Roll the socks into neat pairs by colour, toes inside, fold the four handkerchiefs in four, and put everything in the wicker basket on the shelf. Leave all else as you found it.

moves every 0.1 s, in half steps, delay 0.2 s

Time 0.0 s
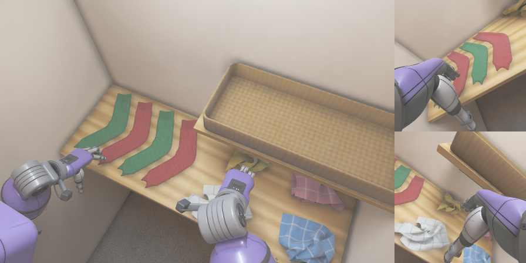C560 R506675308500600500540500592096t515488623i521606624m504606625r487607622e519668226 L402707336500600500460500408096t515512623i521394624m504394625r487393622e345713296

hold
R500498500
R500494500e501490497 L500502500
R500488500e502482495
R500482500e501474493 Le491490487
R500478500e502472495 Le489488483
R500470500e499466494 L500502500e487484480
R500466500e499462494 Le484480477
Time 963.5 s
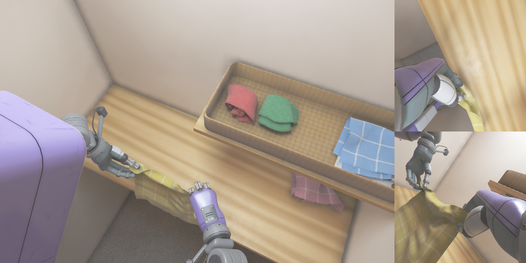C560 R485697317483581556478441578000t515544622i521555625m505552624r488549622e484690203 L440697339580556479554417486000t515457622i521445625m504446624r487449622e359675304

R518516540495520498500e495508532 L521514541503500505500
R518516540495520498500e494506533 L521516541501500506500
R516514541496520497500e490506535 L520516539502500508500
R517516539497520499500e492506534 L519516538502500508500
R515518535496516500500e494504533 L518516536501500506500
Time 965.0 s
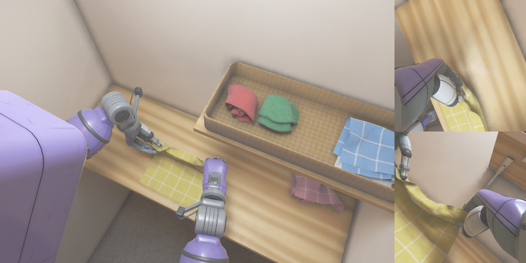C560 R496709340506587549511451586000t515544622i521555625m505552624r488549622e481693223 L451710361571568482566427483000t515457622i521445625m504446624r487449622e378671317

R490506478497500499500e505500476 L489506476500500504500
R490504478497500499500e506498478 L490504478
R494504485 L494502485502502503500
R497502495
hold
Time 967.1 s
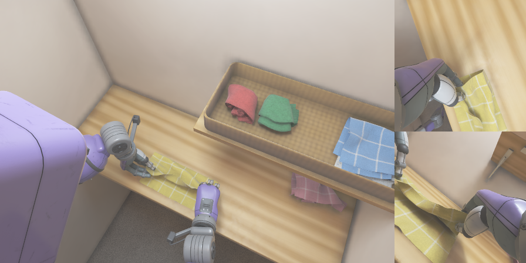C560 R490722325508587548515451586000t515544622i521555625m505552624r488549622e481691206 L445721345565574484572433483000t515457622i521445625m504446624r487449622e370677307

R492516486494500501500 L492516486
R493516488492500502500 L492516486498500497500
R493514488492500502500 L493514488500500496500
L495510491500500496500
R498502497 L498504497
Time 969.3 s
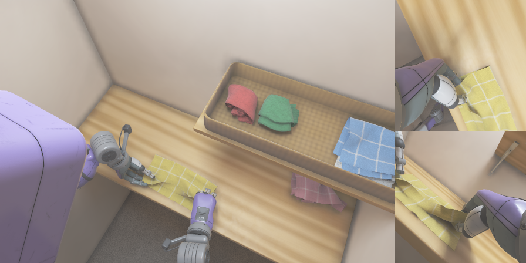C560 R488728320509589545518454587000t515544622i521555625m505552624r488549622e475691203 L443727341574564480562423482010t515466625i521441625m504441625r487441622e363679301

L500494500t500505500i500495500m500494500r500494500
Lt500501500i500498500m500498500r500499500
L494496501t500505500i500495500m500495500r500495500
L488498502t501501500i500499500m500499500r500499500
L484498504t501504500i500496500m500496500r500496500
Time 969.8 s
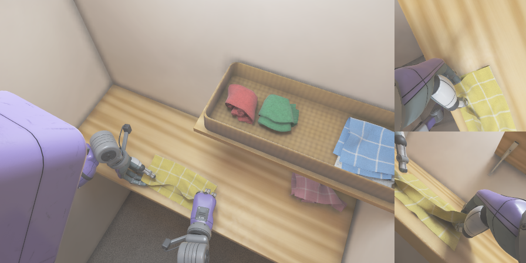C560 R488728320509589545518454587000t515544622i521555625m505552624r488549622e475691203 L443726341574564480562423482019t514470625i521436626m504436625r487436622e363679301

L484498504t500502500i500499500m500499500r500499500
L484498504t500504500i500497500m500497500r500497500
L483498503t500502500m500499500r500499500
L483498503t500502500i500498500m500498500r500498500
L482498505i500498500
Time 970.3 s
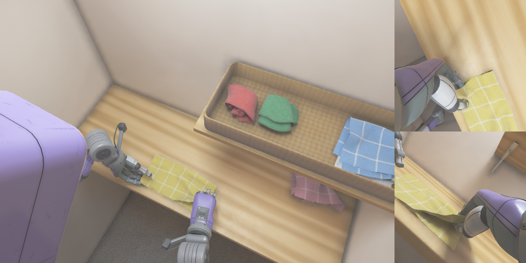C560 R488728320509589545518454587000t515544622i521555625m505552624r488549622e475691203 L439725342574564480562423482027t515474625i521433626m504432625r487432622e360678301

L482498505i500499500
L481498504t500501500i500499500m500499500r500499500
L481498504
L482498505
L489498504
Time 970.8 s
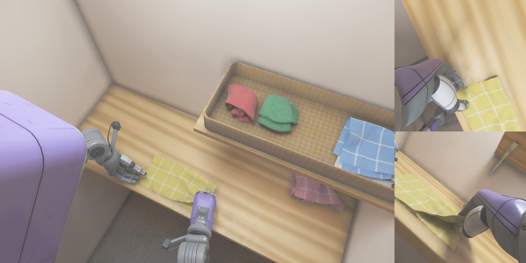C560 R488728320509589545518454587000t515544622i521555625m505552624r488549622e475691203 L434724342574564480562423482030t515476625i521430626m504431625r487430622e357676300

hold
hold
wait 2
R498500501494500501500 L496490500t500501500i500499500m500499500r500499500
R500500500490500503500t501505498i500494498m500500499r500502500e517502506 L490480503t500502500i500498500m500498500r500498500
R499500498488500502500t500497500i500499499m500503500r500506500 L488476502
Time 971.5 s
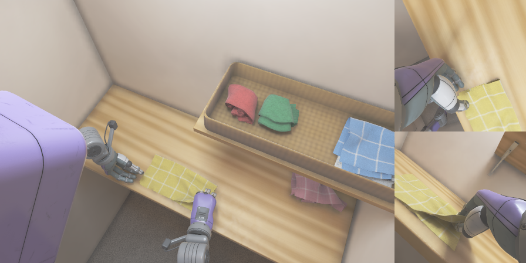C560 R488728320509590544518456588000t515544622i521555625m505552624r488549622e475691204 L432724343574564480562423482031t515476625i521430626m504430625r487430622e355675300

R501502497488500502500t500492502i500503500m499506501r500508500e527500508 L488478502t500502500
R500500500488500502500t500489502i500504500m499507501r500509500 L488476502i500499500r500499500
R502500499488500502500t500490503i500505501e532500512 L489476504t500502500i500499500m500499500r500498500
R499498498483500503500t500493501i500506500m500506500r500506500 L489476504i500499500e487486510
R499496498477500504500t500497500i500503500m500503500r500503500 L489476504r500499500
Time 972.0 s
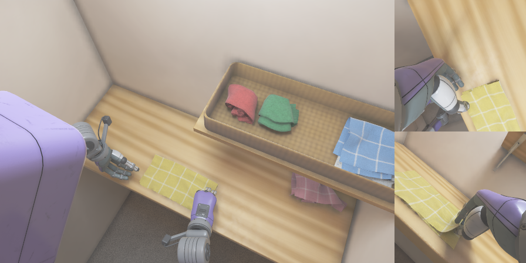C560 R488729320506594534519466592009t515535624i521559625m504559625r488559622e481691206 L429718344574564480562423482035t515478625i521428626m504428625r487427622e352673301

R499496498475500505500t500495500i500505500m500506500r500506500 L492484502
R499500498475500505500t500499500i500502500m500502500r500502500
R500498496481500504500t500494500i500506500m500506500r500507500
R500494496486500503500t500498500i500502500m500501500r500502500
R499496494490500503500t500493500i500507500m500507500r500507500
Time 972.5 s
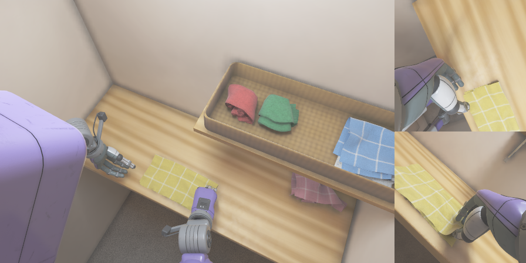C560 R488728318503599515520485597020t515529625i521565625m504565625r488565622e485692213 L428714344574564480562423482037t515479625i521427626m504427625r487426622e350671302

R498494497492500502500t500498500i500502500m500502500r500501500
R498488497494500501500t500494500i500505500m500506500r500505500
R500476496t500498500i500501500m500501500r500501500
R500472496t500496500i500504500m500503500r500504500
R501472497t500498500i500502500r500502500
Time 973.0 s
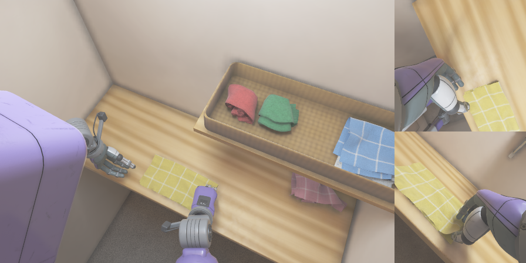C560 R487726317501600509520491598032t515523625i521570625m504571625r488571622e486692215 L428714344574564480562423482037t515479625i521427626m504427625r487426622e350671302

R501472497t500497500i500503500m500503500r500503500
R501472497
R499482498
hold
hold
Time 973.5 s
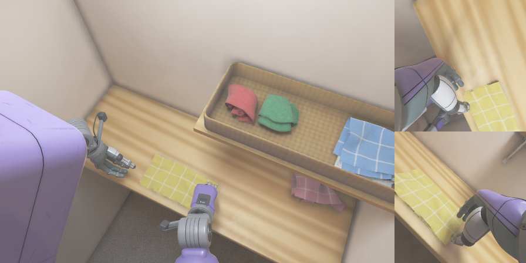C560 R487719316502600509520491598039t515520625i521574625m504574625r487574622e487692216 L428714344574564480562423482037t515479625i521427626m504427625r487426622e350671302

hold
Le509512492
Le527532475
L500500500e544546464
Le554550458
Le558546460
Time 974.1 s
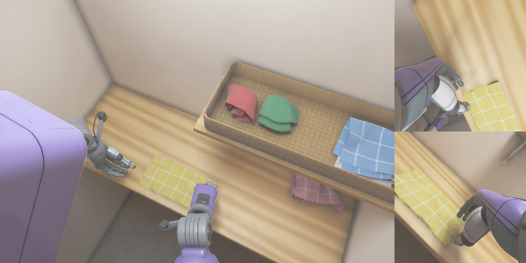C560 R487719316502600508520491598040t515520625i521574625m504574625r487575622e487692216 L427714344574564480562423482037t515479625i521427626m504427625r487426622e352674300

Le562542463
Le567536464
Le558526472
hold
hold
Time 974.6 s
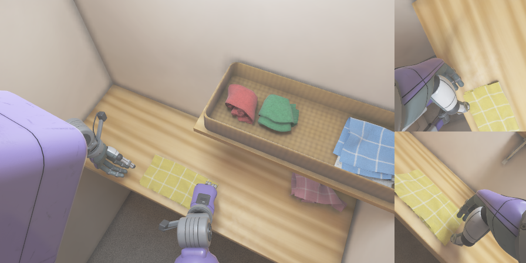C560 R487719316502600508520491598040t515520625i521574625m504574625r487575622e487692216 L427714344574564479562423482037t515479625i521427626m504427625r487426622e367685290

hold
R498500501500498500500 L500498500500502500500r500501500
R494498506500486500500 L505498497504514495500t500501500i500499500m500498500r500499500e477492508
R489498513498474501500t500499500i500501500r500501500 L508496493508528489500e456482516
R486496515497468499500 L507496492509534488500e457482513
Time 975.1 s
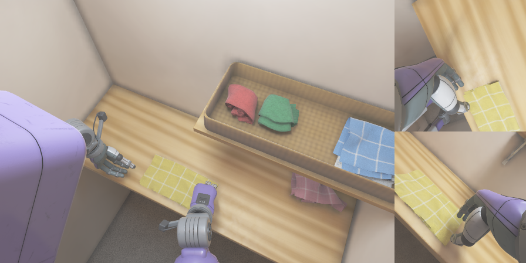C560 R486719316501600509517491598040t515520625i521574625m504574625r487575622e488691216 L428714344574564478560423479037t515479625i521427626m503427625r487427622e369686289

R484496516497466499500m500501500 L507496492509536488500e471488509
R484496516498466501500 L508496491509536488500
R484496516498466501500t500499500i500501500r500501500 L507496492511536487500
R484496516498468501500 L505494493511534487500
R482496517498466501500m500501500 L504496491511534487500
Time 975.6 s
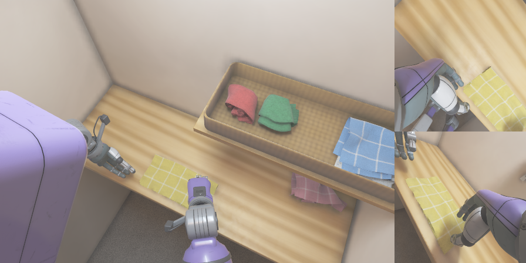C560 R483718320499600507490493599041t515519625i521575625m504575625r487575622e496690221 L430713341571559462544420459039t514480625i521426626m503425625r487425622e363684291

R484496516498466501500 L504496491514534488500
R484496516500466500500t501499500r500501500 L503496494514534488500
R482502517500468500500 L503496494514532488500
R481508520499468498500i500501500 L502494495514532488500
R480510521497468499500t500499500 L501496493516532488500
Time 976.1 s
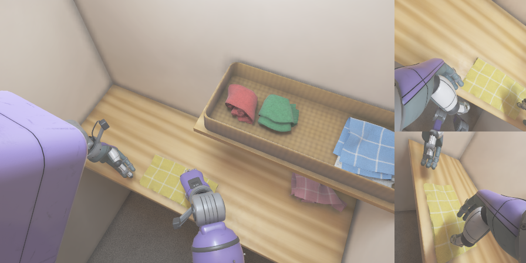C560 R478717325498600505459494591043t515518625i521576625m503576625r487577622e505686230 L430712339563557447517423439039t514480625i521426626m503425625r487425622e358682291

R480510521497468499500m501501500 L502496495518532487500
R480510521500468500500 L502496495516532488500
R480510521500468500500r500501500 L500496496516532488500
R480510521500470500500 L500496496518530487500
R480510521497468499500t500499500i500501500 L500498496518530487500
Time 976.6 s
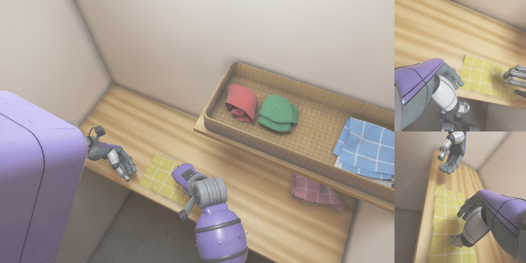C560 R473720330498600503435496576045t515517625i521577625m504577625r487577622e507683241 L430711337552559439490433427039t514480625i521426626m503425625r487425622e355680291

R480510518499468498500 L498496497518528487500
R481510520499468498500 L499496498519528489500
R480512518499468498500 L497498499521528488500
R481510520500472500500 L497498499521528488500
R485514513500480500500 L497498499521528488500
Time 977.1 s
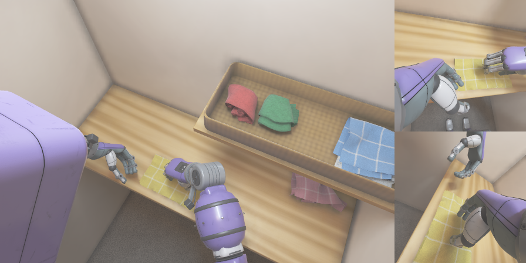C560 R468722334498600501418498557046t515516625i521577625m504577625r487578622e507680250 L430710336543565437467446422039t514480625i521426626m503425625r487425622e352679291

R492518507499490498500 L497498499522528490500
R497522502499494498500 L497498499524528489500
R497520502499496498500 L497498499524526489500
R496518500500498500500 L497498502524524489500
R498516501 L497498502524526489500
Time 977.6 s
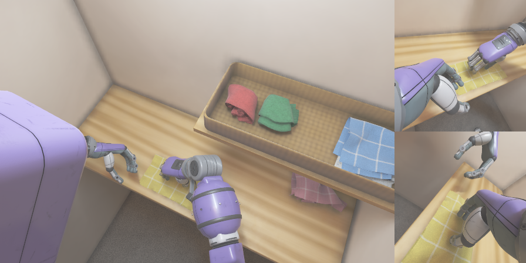C560 R465727337499600500411499545046t515516625i521578625m504577625r487578622e504678257 L429710336534574442441469426039t514480625i521426626m503425625r487425622e349677290

R500516500 L497498504525526491500
R500512500 L497500504526524490500
R500508500 L496500505526522490500
Rt500501500r500498500 L496500505526524490500
R503504498t500508499i499496500m500498500r500494500 L497498506527524491500
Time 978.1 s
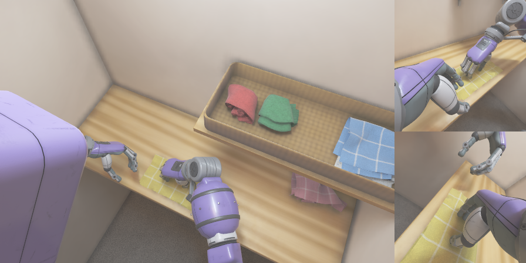C560 R465730337499600501411499545046t515516624i521578625m504577625r487578622e503678257 L428710337530582452425489435039t514480625i521426626m503425625r487425622e347676290

R505504497t501515498i499492499m500496499 L497498506527522491500
R507504496t501522496i499489498m500494499 L498498508527520491500
R505504497t501519496i500489498m500493499r500497500 L496498509527520491500
R505502497t501513497i500491499m500493499r500496500 L496498509530520492500
R505502497t501507498i500494499m500494499r500494500 L496498509530520492500
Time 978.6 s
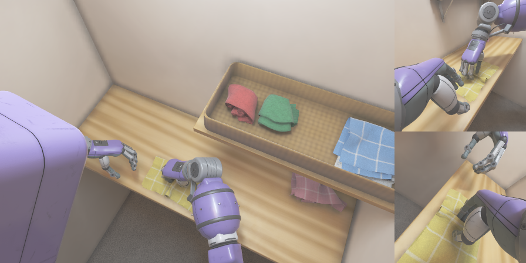C560 R466730336499600501411499545019t516535621i520567624m504572624r487572622e504679256 L427710340528591469413511452039t514480625i521426626m503425625r487425622e345676288

R505502497t500502500i500497500m500496500r500494500 L498498508530520492500
R505500497t500499501m500497500r500495500 L497498511530520492500
R505500497t499496502i500500501m500498501r500496500 L497496511530518492500
R505500497t499498502i500499501r500497500 L495496512531518494500
R505502497t500501500i500498500m500498500r500497500 L495496512531518494500
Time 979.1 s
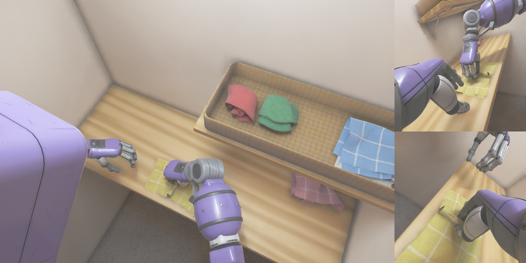C560 R467730336499600501411499545008t516540621i521562623m504565624r487564622e504679256 L426709343530594487408526471039t514480625i521426626m503425625r487425622e344675287

R505502497t500500501r500497500 L497498511529516495500
Rt500498501i500499500m500498500r500497500 L499500507519510496500
Rt499496502i500501501
Rt499496501
Rr500499500
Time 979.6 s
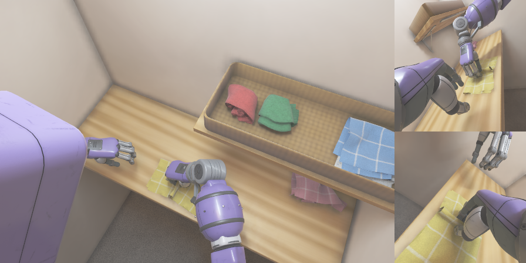C560 R468730335499600501411498545009t516538622i520560624m505563624r487560622e505679255 L425709346534594504407534490039t514480625i521426626m503425625r487425622e343675285

Rt500497501r500498500
Rt500497501m500500501
Rt500499501
Rt500501500i501500500m500499500
Rt500502500i500499500m500498500
R498504501t501507498i500495499m500497499
Rt501512496i500493498m500495499
R498502501t501512496i500493498r500499500
Rm500497499r500498500
Rt501508497i499494498
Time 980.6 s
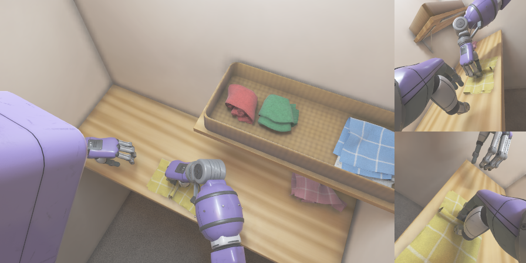C560 R468730335499600501411498545002t516541622i521557624m505559624r487557622e505679255 L425709346534594504407534489039t514480625i521426626m503425625r487425622e343675285

R498500501t501508497m500497499
Rr500499500
hold
R500498500
Rt501509497
R500496500
R500496500i500493498r500499500
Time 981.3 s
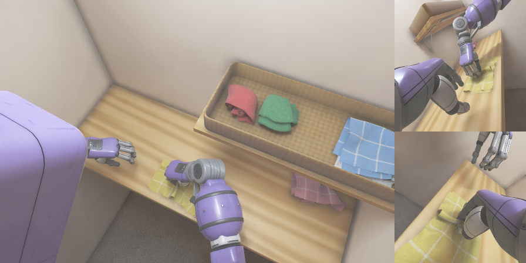C560 R468730336499600501411499545000t516543622i520557624m504557624r487555622e505679255 L425709346534594504407534489039t514480625i521426626m503425625r487425622e343675285

R500488500m500497499
R500478500500502500500
R500470500500504500500
R502468499501506502500m500497499
R506466494501508502500
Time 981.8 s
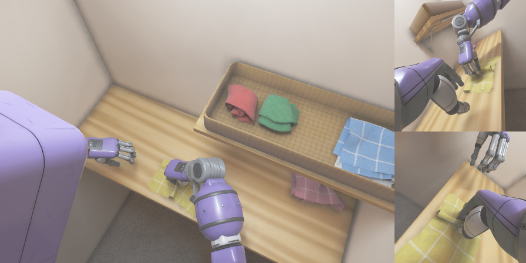C560 R468728335499600501411499545000t516543622i521557624m504557624r487554622e505678255 L425709346534594504407534489039t514480625i521426626m503425625r487425622e343675285

R510460490499510503500t501510496
R514456485502512503500r500499500
R517456481502514503500
R516458480502516503500
R515456482501516502500m500497499
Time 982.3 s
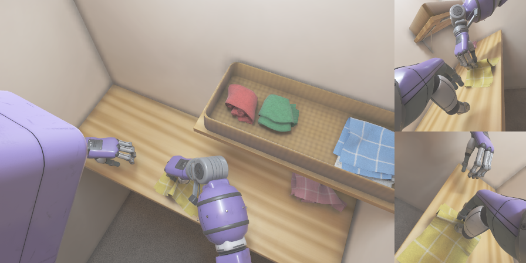C560 R469718334497600502415497552000t516543622i521557624m504557624r487554622e509678252 L425709346534594504407534489039t514480625i521426626m503425625r487425622e343675285

R517458481502516503500
R518458483502518503500i500492498
R519462480503520505500
R519460480505522504500m500497499
R520460479505522504500
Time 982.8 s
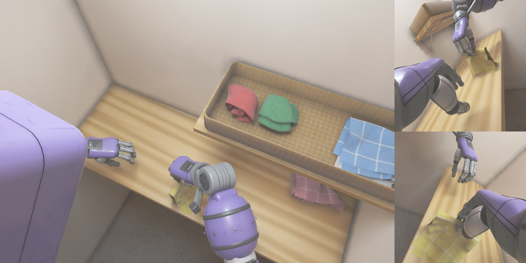C560 R474706329495600505424493565000t516543622i521556625m504556624r487553622e514679243 L425709346534594504407534489039t514480625i521426626m503425625r487425622e343675285

R519460480503522505500t501511496m500497499r500499500
R519462480503522505500i499492497
R518462479505522504500m500497499
R515470482504518503500
hold
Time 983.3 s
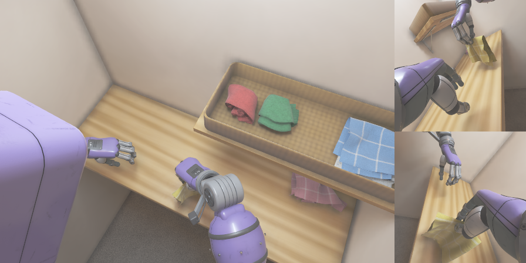C560 R478697324492599509437488577000t516542622i521556625m504556624r487552622e517679237 L425709346534594504407534489039t514480625i521426626m503425625r487425622e343675285

R502496499m501496499
hold
hold
Rt501512496i500491497
hold
